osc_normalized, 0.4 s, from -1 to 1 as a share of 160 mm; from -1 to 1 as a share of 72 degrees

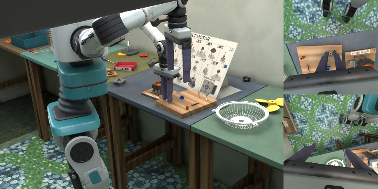R 331 -386 319, 0 0 -100, 0 100 0, 128. L 433 -2 46, 0 0 -100, -37 93 0, 24. Base. Camera -156 -1532 771, 27 88 -39, 95 -31 -6

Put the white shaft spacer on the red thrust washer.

[0.000, 0.000, 0.000, 0.000, 0.000, 0.000, -1.00, 0.002, 0.005, -0.009, 0.000, 0.000, 0.000, 0.99, 0.000, 0.000, 0.000]
